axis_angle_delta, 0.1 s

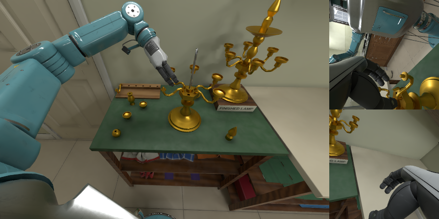R 455 -332 295, 5 12 -99, 91 -41 0, 52, tips 15 13 124, 24 80 125, 6 80 125. L 537 182 245, 31 -46 -84, 74 67 -9, 39, tips 15 -20 124, 24 -74 125, 6 -74 125. Base. Camera 172 34 488, 63 30 -72, 43 -90 0

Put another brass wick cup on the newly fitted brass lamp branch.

right position: 0.0 0.0 0.0; gripper: 5.2; thumb: 0.0 0.0 0.0; index: 0.0 0.0 0.0; middle: 0.0 0.0 0.0
left position: -0.1 1.3 1.1; rotation: 0.28 0.26 0.93 9.0; gripper: 6.0; thumb: 0.0 1.0 0.0; index: 0.0 -1.0 0.0; middle: 0.0 -1.0 0.0
base: 0.0 0.0 0.0
